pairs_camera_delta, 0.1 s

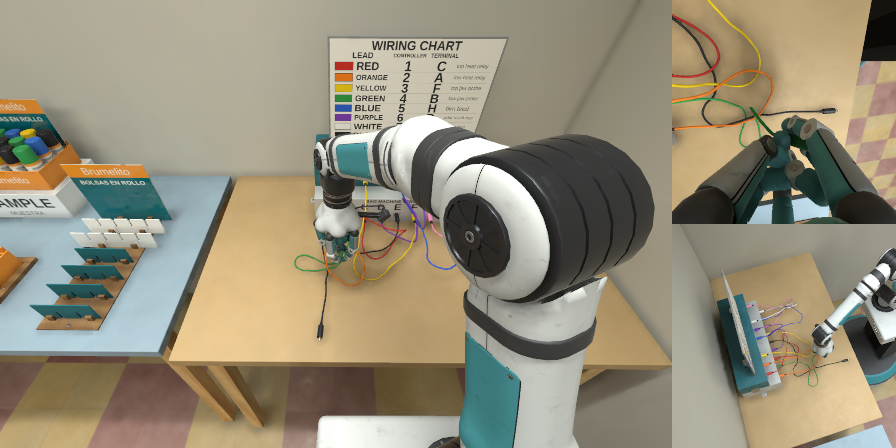R 7 70 739, 2 79 62, -86 33 -39, 16, tips 0 25 105, 11 -6 148, 11 7 146, 4 -10 125, 23 10 79. Base. Head 0 45. Camera 1557, 0 -71 -71

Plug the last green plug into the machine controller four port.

position x=+4 y=+5 z=+7 rotation rx=+0.0 ry=-7.2 rz=-7.6 grip=+8 thumb thumb_x=+0 thumb_y=+3 thumb_z=-6 index index_x=-1 index_y=+4 index_z=-1 middle middle_x=+0 middle_y=-3 middle_z=-1 ring ring_x=+8 ring_y=-7 ring_z=-12 little little_x=-2 little_y=-3 little_z=+13
